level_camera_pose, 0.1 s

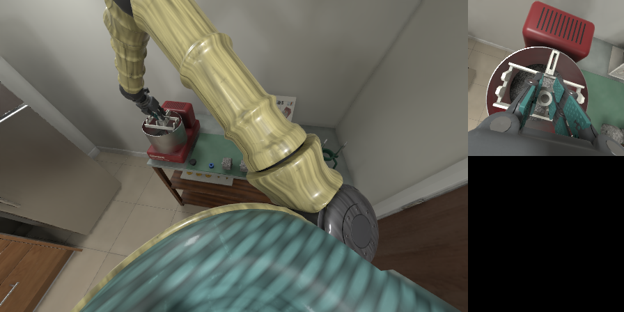R -417 554 724, 6 90 43, 99 0 -13, 21. Base. Head -39 52. Camera 841, 0 79 61, 100 0 0
R396638431506590543599500487021 B500500500 E500500

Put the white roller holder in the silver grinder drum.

R396640431506590543599500487001
